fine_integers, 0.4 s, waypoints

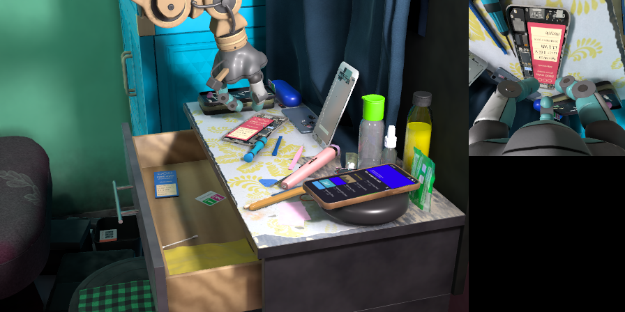R 440 638 809, 10 26 -96, -95 31 -1, 29, tips 0 -24 120, 22 13 120, -22 13 120. Camera 1159 -273 1224, -58 70 -42, 77 63 -3
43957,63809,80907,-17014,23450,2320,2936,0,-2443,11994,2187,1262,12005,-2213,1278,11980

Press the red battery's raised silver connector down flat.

44658,63589,78507,-16471,23236,1845,675,0,-1571,11748,948,517,11954,-954,549,11905
